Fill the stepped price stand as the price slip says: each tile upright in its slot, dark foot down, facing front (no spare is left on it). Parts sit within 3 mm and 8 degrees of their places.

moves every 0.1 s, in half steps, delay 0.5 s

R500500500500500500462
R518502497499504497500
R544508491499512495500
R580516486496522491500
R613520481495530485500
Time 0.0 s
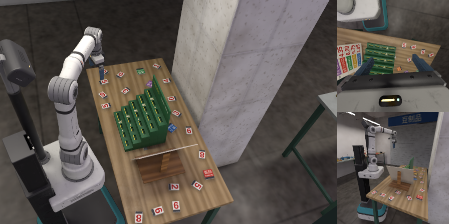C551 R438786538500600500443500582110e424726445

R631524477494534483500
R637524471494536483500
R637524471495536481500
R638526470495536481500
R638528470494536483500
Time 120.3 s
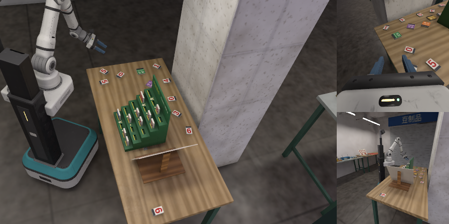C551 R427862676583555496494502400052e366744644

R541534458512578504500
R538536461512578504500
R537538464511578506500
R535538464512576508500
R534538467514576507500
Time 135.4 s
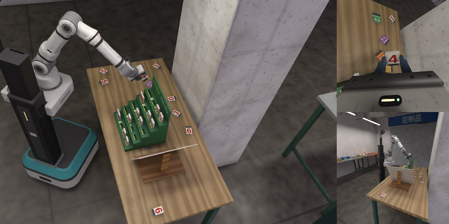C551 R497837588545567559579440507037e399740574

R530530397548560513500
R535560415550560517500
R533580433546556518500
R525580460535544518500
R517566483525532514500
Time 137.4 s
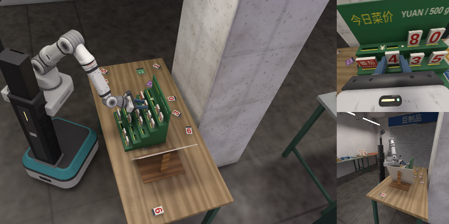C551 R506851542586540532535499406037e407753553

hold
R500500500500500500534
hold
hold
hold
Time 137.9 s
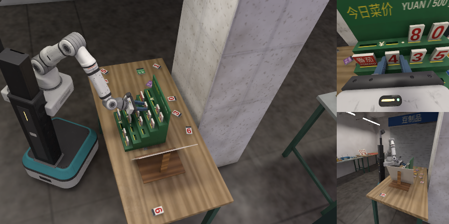C551 R506855542586540532535499406037e409755552

R500500500
hold
hold
hold
R497498499
R483492494
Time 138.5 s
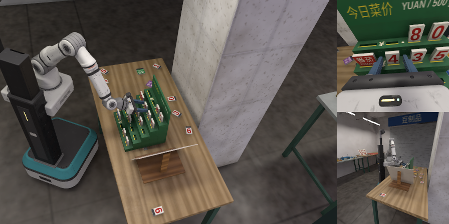C551 R506855542586540532535499406065e409755552

R465484493498500501500
R447480508491492504500
R434480533484480509500
R425486565473466513500
R420494590464456517500
R428506604459448516500
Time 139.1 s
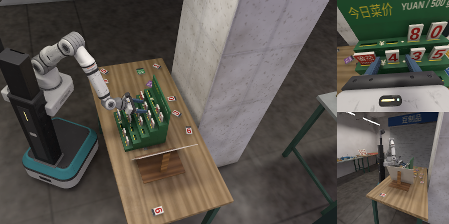C551 R502853541586540532535499406071e406753552

R440514608457442517500
R461522606455440518500
R481528603452440515500
R505536599453440512500
R523540594454442510500
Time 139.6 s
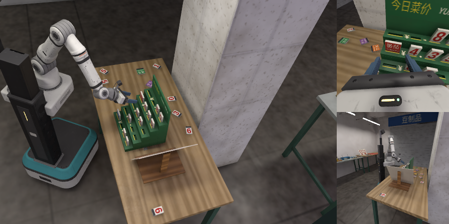C551 R482850559568559543564481425071e394741562

R535544587453444506500
R540546583453444502500
R547548580456446498500
R552550576456448498500
R554552575457448496500
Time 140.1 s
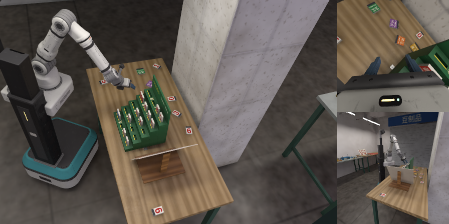C551 R479859586535585540594470482071e398739578

R556554575458448493500
R555554573458450491500
R555552573457450489500
R554550571459450489500
R552548565461454488500
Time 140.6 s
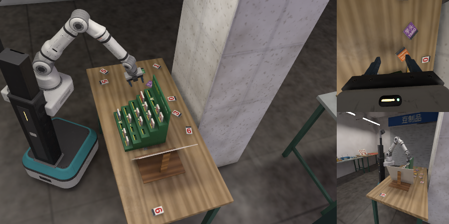C551 R492872608522597514587474541071e413750594

R543538554467464487500
R531526539477474490500
R516512517487486494500
R503504503
hold
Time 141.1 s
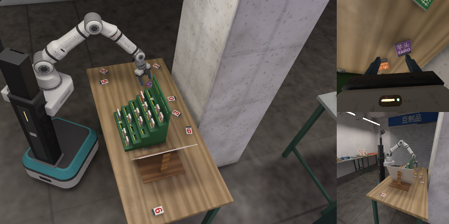C551 R507887628530595488556492582071e425766614

hold
hold
hold
hold
R499500498
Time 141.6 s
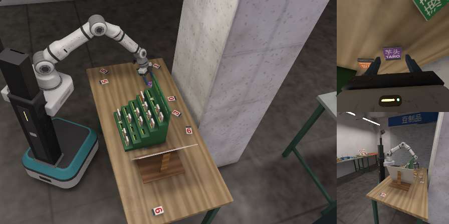C551 R511890633536591482545500589071e427772620

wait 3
R502518499499500503500
R506534498
R506534498501502502500
R500520500
R498508501500500500500
hold
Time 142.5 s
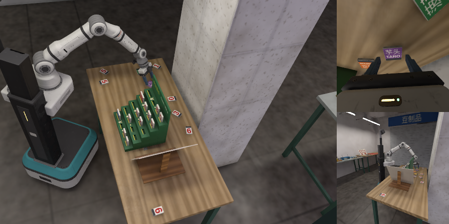C551 R511892633536591481545500589071e428773620

hold
hold
R500500500500500500460
R500500500500500500460
R500500500500500500460
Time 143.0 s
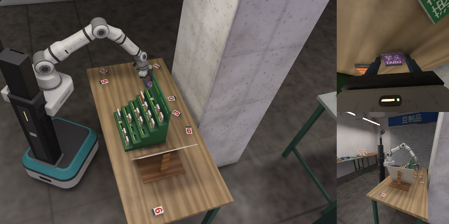C551 R512897633535592481546501589071e430776620

R500500500500500500460
R500500500500500500490
R500500500500500500490
R500488500500500500490
R500468500
R496446491507508501500
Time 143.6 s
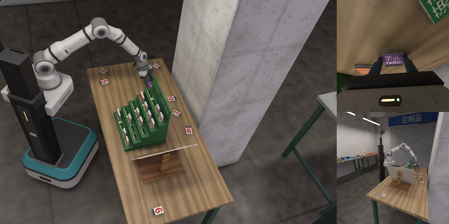C551 R512897633535592481546501589057e430776620

R488432475519520503500
R478424457530532505500
R474420446541544505500
R472420440549552504500
R473420438552554505500
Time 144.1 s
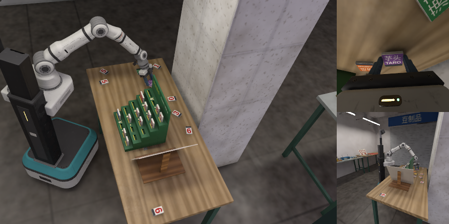C551 R512893633535592481547500589057e429774620

R473420438551552503500
R473422438550552501500
R473424433550552501500
R475422432552552501500
R477422432553554498500
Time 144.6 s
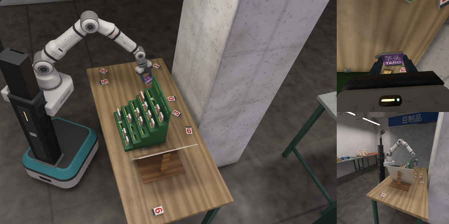C551 R505870618528596506579473556057e417754601

R476424430554554495500
R482430428553554494500
R494438425555554491500
R509450425554556489500
R521468425554558489500
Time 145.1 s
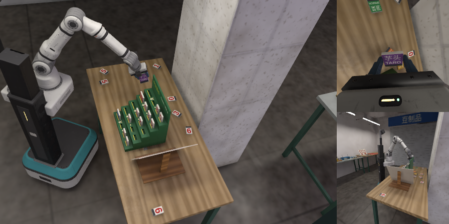C551 R499850602536587533592461502057e405743588

R537488425552558490500
R554508426550556491500
R559522438543550494500
R551524456533538495500
R533518476520524496500
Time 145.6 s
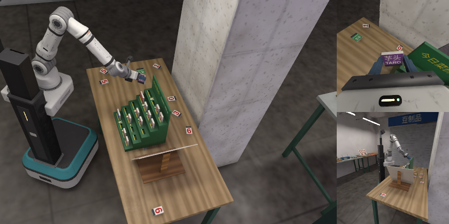C551 R497834581563562546573471438057e392736577

R516508491
R504500500502504499500
hold
hold
hold
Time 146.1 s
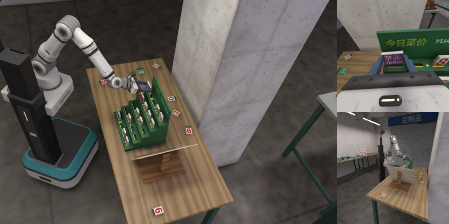C551 R510837565584542534538499407057e400743569

hold
hold
R501500502
hold
R501500502
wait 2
R501506502
R503514501497500499500
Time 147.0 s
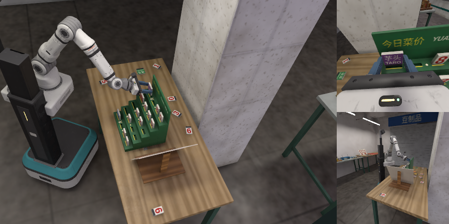C551 R511838565586541532535500406057e402744569

R503516501
R502514499
R500514500
R499514498
R502520499
R503514501
R500506500
